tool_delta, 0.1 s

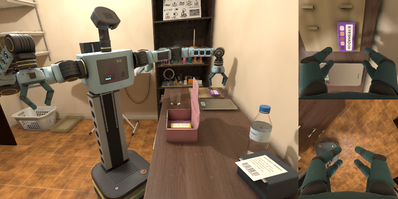R -435 217 601, 9 99 -11, -77 0 -64, 30, tips 18 -23 131, 19 23 131, -19 23 131, -19 -23 131. L 473 363 1195, 1 100 3, 99 0 -15, 74, tips 19 45 130, 19 -45 131, -19 -45 131, -19 45 131. Base. Camera 1270, -2 36 93, 100 7 0

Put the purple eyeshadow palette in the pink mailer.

R500500500500500500501t500499500i500500500m500500500r500500500 L502495542500500500501t500500501i500500500m500500500r500500500 B500500500
